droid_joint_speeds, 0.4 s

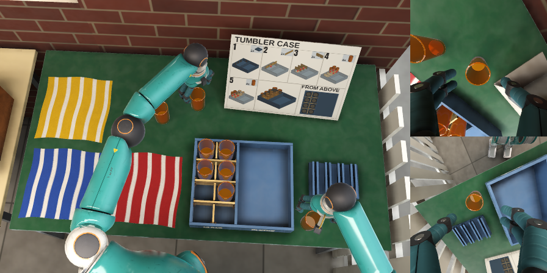R joints 93 80 -53 109 100 -100 -41, 467 -277 190, 0 0 -100, -6 100 0, 79, tips 0 -49 145, 12 47 147, -12 47 147. L joints 108 41 -74 33 -89 92 -4, 683 248 126, 0 1 -100, 94 -35 0, 79, tips 0 49 145, 12 -48 146, -12 -47 146. Torso joints 423. Base. Camera 129 -93 1461, 29 17 -94, 47 -88 -1

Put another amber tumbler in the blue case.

[0.00, 0.00, 0.00, 0.00, 0.00, 0.00, 0.00, 0.37, 0.000, 0.000, 0.000, 0.000, 0.000, 0.000, 0.000, 0.000, 0.000, -0.13, -0.01, -0.01, 0.06, -0.02, -0.13, 0.04, 0.37, 0.000, 0.000, 0.000, 0.000, 0.000, 0.000, 0.000, 0.000, 0.000, 0.000, 0.000, 0.000, 0.000]
